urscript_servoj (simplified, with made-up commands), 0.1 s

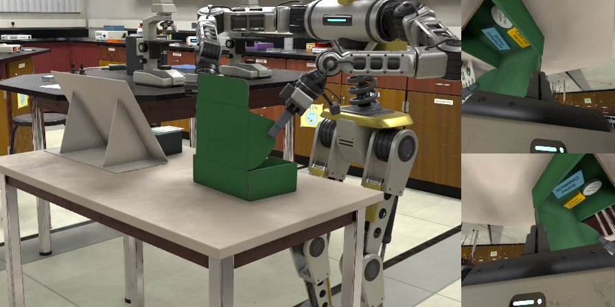R joints 89 40 -107 98 72 -37 21, 540 -88 177, 44 42 -79, -72 70 -2, 2. L joints 58 58 -66 102 72 -52 0, 530 210 177, 47 -39 -80, 66 75 2, 2. Torso joints 464. Base. Camera 1505 1345 454, -58 -78 -22, -80 60 1
right: servoj([1.5598, 0.7038, -1.8689, 1.7184, 1.2597, -0.6476, 0.3737])
right: rq_move(250)
left: servoj([1.0127, 1.0073, -1.1591, 1.7800, 1.2575, -0.9102, -0.0078])
left: rq_move(250)
set_torso([0.464])
set_base([0.000, 0.000, 0.0000])

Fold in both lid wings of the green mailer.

right: servoj([1.5285, 0.6849, -1.8447, 1.8043, 0.9815, -0.7447, 0.7575])
right: rq_move(254)
left: servoj([0.9799, 1.0041, -1.1643, 1.8869, 1.0213, -0.9317, 0.3227])
left: rq_move(255)
